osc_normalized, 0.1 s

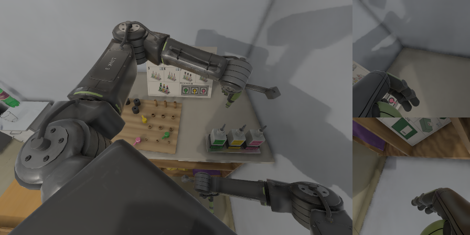R 236 -78 687, -35 -56 -75, 92 -4 -40, 96, tips 15 -12 123, 21 106 124, 4 106 125, -13 107 122, -28 104 102. L 507 94 1029, 5 1 -100, -99 -10 -5, 23, tips 15 -28 125, 24 -65 125, 6 -66 125, -10 -40 66, -22 -39 59. Base. Head 37 53. Camera 77 44 1418, 48 36 -80, 61 -79 0

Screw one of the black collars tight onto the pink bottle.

[0.009, 0.003, -0.003, -0.001, 0.004, 0.000, -1.00, 0.000, 0.000, 0.000, 0.000, 0.000, 0.000, 0.000, 0.000, 0.000, 0.000, 0.000, 0.000, 0.000, 0.000, 0.000, 0.014, 0.004, -0.007, -0.001, 0.004, 0.000, 0.53, 0.000, 0.000, 0.000, 0.000, 0.000, 0.000, 0.000, 0.000, 0.000, 0.000, 0.000, 0.000, 0.000, 0.000, 0.000, 0.000, 0.000, 0.000, 0.000, 0.000]
